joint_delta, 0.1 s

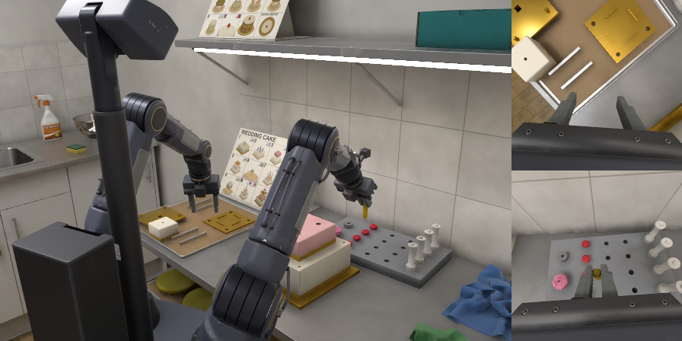R joints -12 43 -13 73 -40 31 42, 711 -241 185, 63 -16 -76, -26 -97 0, 12. L joints -37 39 -49 93 4 44 20, 545 241 141, 23 11 -97, 43 -90 0, 64. Torso joints 532. Base. Camera -573 -590 749, 82 47 -33, 48 -87 -3

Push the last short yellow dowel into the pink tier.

R434431478593462513566488 L500499500500500500500500 B500500500
